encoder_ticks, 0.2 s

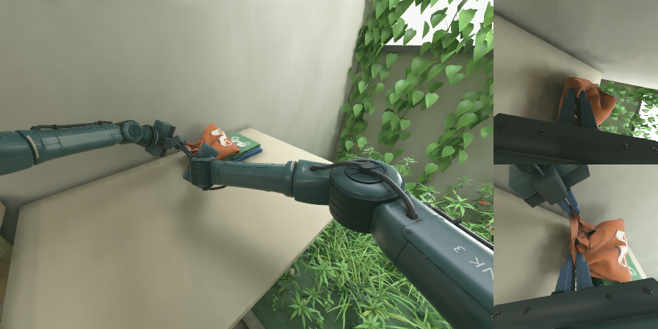R joints 89 -16 -103 58 -153 45 36, 615 242 75, 82 42 -38, 56 -46 69, 5. L joints 101 50 -116 67 119 -19 -120, 715 348 79, 80 -28 -52, 41 -37 83, 6. Torso joints 267. Base. Head 8 33. Camera 118 13 396, 83 12 -54, 14 -99 0
3061,1861,872,2703,305,2563,2456,5,3196,2622,724,2814,3405,1834,684,6,267,0,0,2048,2140,2423

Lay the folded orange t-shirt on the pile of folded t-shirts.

3061,1861,872,2703,304,2563,2456,20,3196,2623,724,2814,3405,1834,683,10,267,0,0,2048,2139,2424
